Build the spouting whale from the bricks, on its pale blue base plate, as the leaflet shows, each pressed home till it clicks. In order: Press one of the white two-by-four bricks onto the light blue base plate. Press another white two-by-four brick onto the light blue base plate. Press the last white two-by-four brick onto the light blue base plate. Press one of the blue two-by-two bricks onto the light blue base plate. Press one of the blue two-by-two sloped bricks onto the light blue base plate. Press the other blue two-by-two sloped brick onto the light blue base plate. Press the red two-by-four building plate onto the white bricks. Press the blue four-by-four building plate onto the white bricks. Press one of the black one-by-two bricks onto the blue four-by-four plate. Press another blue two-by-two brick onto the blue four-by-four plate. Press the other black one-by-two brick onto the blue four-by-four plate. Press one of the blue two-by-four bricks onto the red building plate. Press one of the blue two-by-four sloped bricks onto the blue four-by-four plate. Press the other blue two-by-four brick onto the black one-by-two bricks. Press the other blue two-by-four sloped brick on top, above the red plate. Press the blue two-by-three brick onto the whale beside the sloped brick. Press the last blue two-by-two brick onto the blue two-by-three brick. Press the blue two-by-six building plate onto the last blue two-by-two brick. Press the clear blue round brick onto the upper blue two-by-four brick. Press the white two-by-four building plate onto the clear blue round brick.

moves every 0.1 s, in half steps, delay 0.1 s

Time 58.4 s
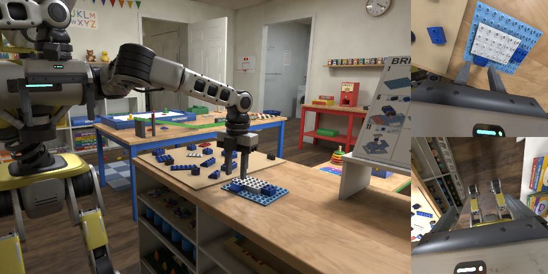C513 R424529391500600500422500437110e377486337 L524573433500600500585500448047e462497402

L480472534500426500500
L477482537500426500500
L477490537500426500500
L477498537500426500500
L477500537500426500500
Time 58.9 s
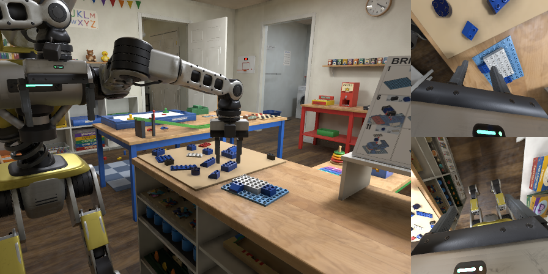C513 R424529391500600500422500437110e377486337 L518569443501600500599499514051e461496402

L475502537499426502500e505498504
L475504537499426502500e507500504
L477510539500426500500e509502505
L477516539500428500500
L480526534500430500500
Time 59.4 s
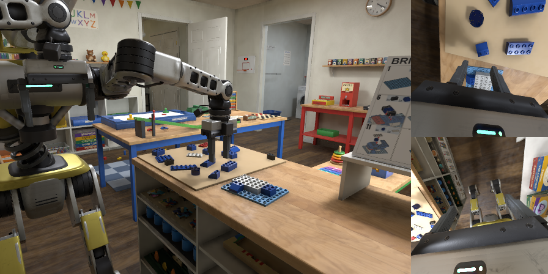C513 R424529391500600500422500437110e377486337 L512571453500600500567500574051e463497403

L484536527500436500500
L489538516500454500500
L494534507500472500500
L499520502
hold
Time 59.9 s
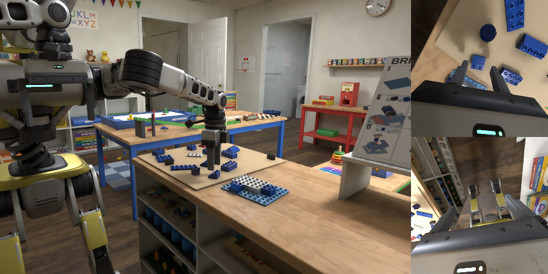C513 R424529391500600500422500437110e377486337 L509579457500600500536500593050e466502404

L501500498500500500500
hold
L500500500
hold
L501502498500504500500
L502506494500506500500
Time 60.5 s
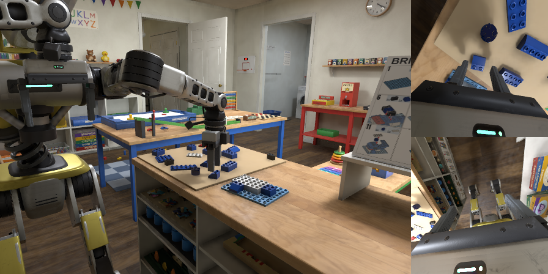C513 R424529391500600500422500437110e377486337 L509579457500600500537500593050e466502404

L502516494
L501526498
L500526500
L498518499
L498510499
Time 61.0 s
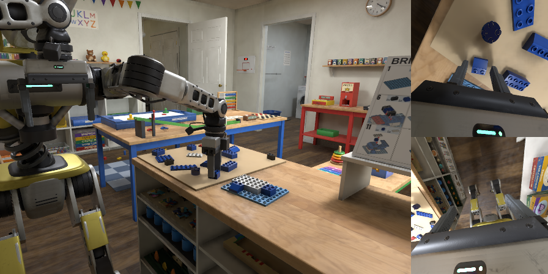C513 R424529391500600500422500437110e377486337 L509584456500600500538500592050e466505404

L500504500
hold
L500500500500500500460
L500500500500500500460
L500500500500500500460
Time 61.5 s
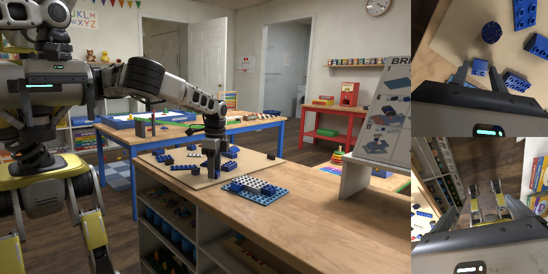C513 R424529391500600500422500437110e377486337 L509585456500600500538500592031e466506404

L500500500500500500490
L500500500500500500490
L500500500500500500490
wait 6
L500470500
L502440501500506500500
L511430497500530500500e493456502
L522440494502556501500e500458508
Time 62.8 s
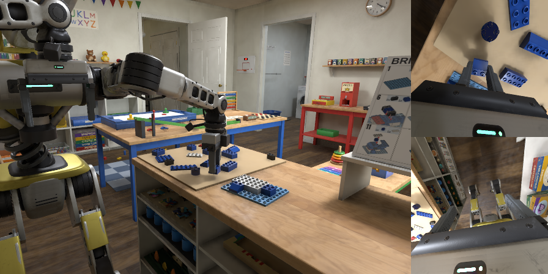C513 R424529391500600500422500437110e377486337 L510577456501600500542500591030e465500404

L538456492502570501500e511474513
L546472490500572500500
L549484489500574500500
L549492489500574500500
L549498489500574500500
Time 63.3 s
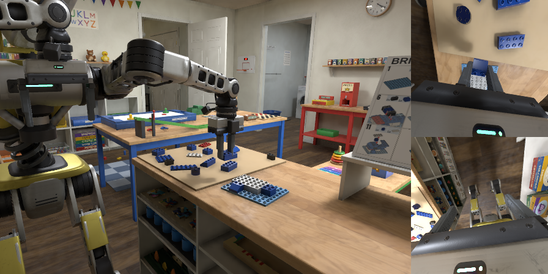C513 R424529391500600500422500437110e377486337 L521568453500600500589500546030e469496407

L548500490500572500500
L546502490500574500500e524498519
L547504488499574498500e523494521
L549510489499574498500
L549516489500572500500
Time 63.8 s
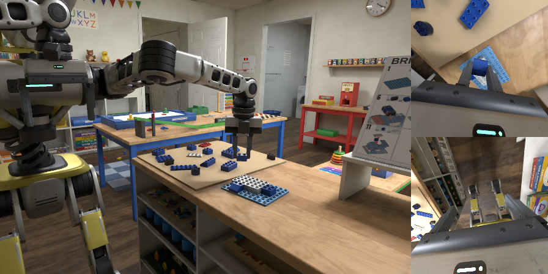C513 R424530391500600500422500437110e377486337 L533568450500600500598500480030e476496412

L542530489500570500500
L534538491501564498500
L520538495501546498500
L509532498498528499500
L502520501498514499500
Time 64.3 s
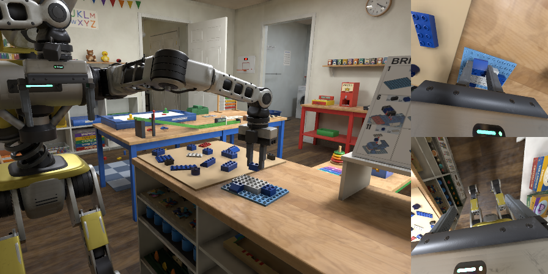C513 R424529391500600500422500437110e377486337 L542577448500600500573500432030e481502416

hold
hold
hold
L502506501
L504512501
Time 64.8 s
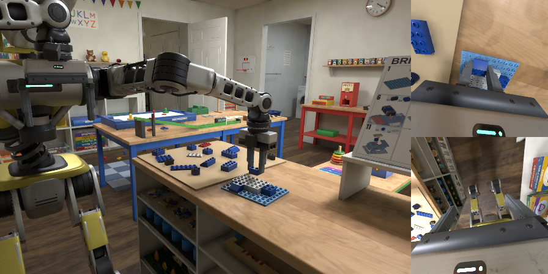C513 R424529391500600500422500437110e377486337 L542578448500600500571500429030e481502416

L504520501e507506506
L500524500
L498522499
L497516497
L497508497
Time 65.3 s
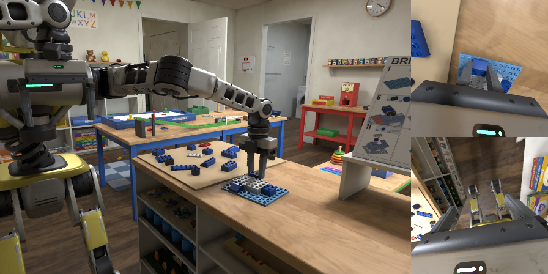C513 R424529391500600500422500437110e377486337 L543584448500600500571500429030e482505417

L496506501
L497504503
L496504505
L497508503
L500514500
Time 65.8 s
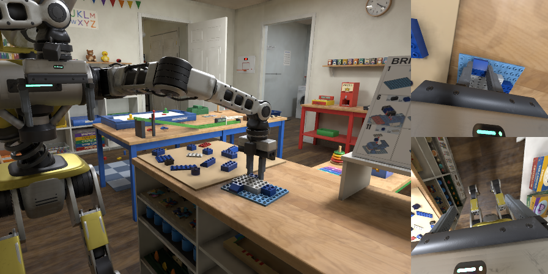C513 R424529391500600500422500437110e377486337 L542585448500600500571499429030e482505417

L502518499
L502524499
L502524501
L502526501
hold
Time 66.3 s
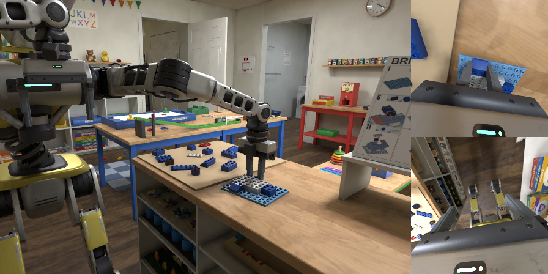C513 R423529391500600500422501437110e377486337 L542586448500600500571500429031e482506417

hold
L502514499
L502504499
L502500499
L500500500500502500510
L500500500500502500509
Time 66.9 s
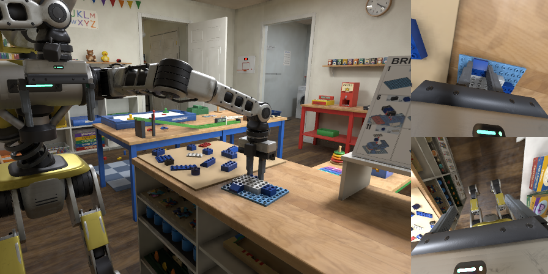C513 R424530391500600500422500437110e377486337 L542585448500600500571500429030e482506417

hold
hold
L500494500
L500470500500498500500
L498446506500494500500
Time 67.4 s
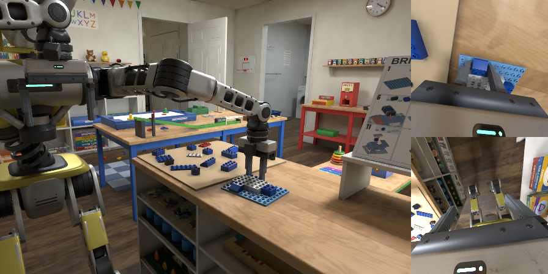C513 R424529391500600500422500437110e377486337 L542583448500600500570500429039e482505416

L487434532500484500500e495456503
L475438562500474500540e501456511
L465456590500462500540e511464522
L458476609499454502535
L453490620499450502500
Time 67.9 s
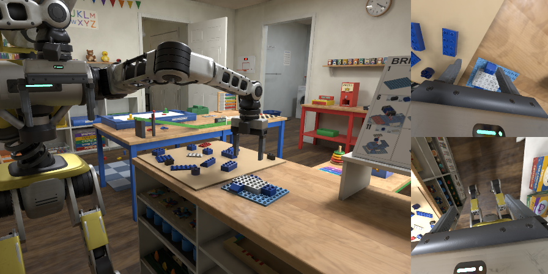C513 R424529391500600500422500437110e377486337 L535570466500600500587499451082e483495420

L451496619502446501500
L453498620502442501500
L453500620500440500500e538498564
L453500620500438500500e538498573
L453498620500438500500e536504579
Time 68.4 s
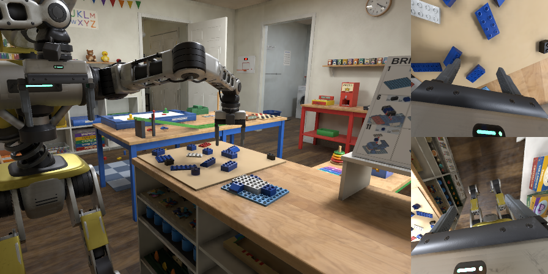C513 R424529391500600500422500437110e377486337 L522569499500600500600500503082e493494436

L453498620502438501500e534510586
L453500620502438501500e529510591
L453498620500440500500
L453498620500442500500
L453502620500446500500
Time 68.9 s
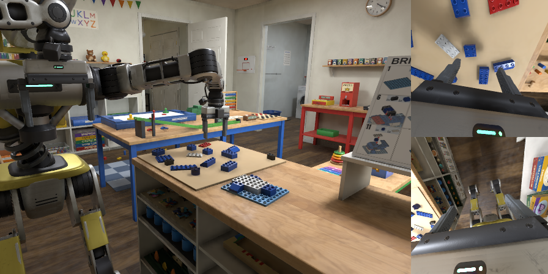C513 R424529391500600500422500437110e377486337 L510568531500600500583500556082e500497461

L454508616500450500500
L458524607502458501500
L465540590502466501500
L478546556502476501500
L491540525500486500500
